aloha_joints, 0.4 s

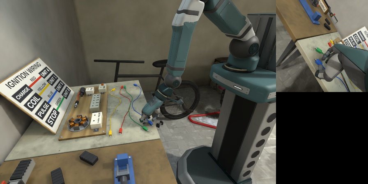R joints 3 42 130 -30 -13, 515 -19 827, 1 -14 -99, 99 12 0, 10, tips 17 29 106, 18 65 108, 6 43 74. Torso joints 672. Base. Camera 727 556 1327, -24 -85 -47, -96 29 -5
[0.057, 0.737, 2.265, -0.517, -0.227, 0.11, 0.017, 0.029, 0.106, 0.018, 0.065, 0.108, 0.006, 0.043, 0.074, 0.672, 0.000, 0.000, 0.000]

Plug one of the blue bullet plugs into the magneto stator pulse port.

[0.056, 0.767, 2.256, -0.539, -0.220, 0.03, 0.018, 0.035, 0.105, 0.018, 0.059, 0.106, 0.006, 0.043, 0.074, 0.672, 0.000, 0.000, 0.000]
